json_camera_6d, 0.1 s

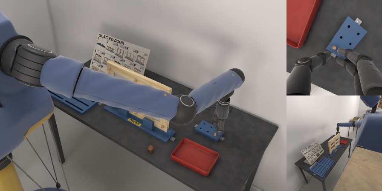R 412 175 1765, 0 77 64, 11 -63 77, 16, tips 0 -21 177, 15 18 178, -15 18 178. Base. Camera 1331, 0 -77 -64
{"arm": {"position": [0.412, 0.175, 1.765], "rotation": [-0.994, -0.069, 0.087, 0.111, -0.633, 0.766], "gripper": 0.016, "thumb": [0.000, -0.021, 0.177], "index": [0.015, 0.018, 0.178], "middle": [-0.015, 0.018, 0.178]}, "base": [0.000, 0.000, 0.000]}

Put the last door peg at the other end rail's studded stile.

{"arm": {"position": [0.408, 0.189, 1.776], "rotation": [-0.994, -0.071, 0.086, 0.111, -0.640, 0.761], "gripper": 0.016, "thumb": [0.000, -0.020, 0.177], "index": [0.015, 0.018, 0.178], "middle": [-0.015, 0.018, 0.178]}, "base": [0.000, 0.000, 0.000]}
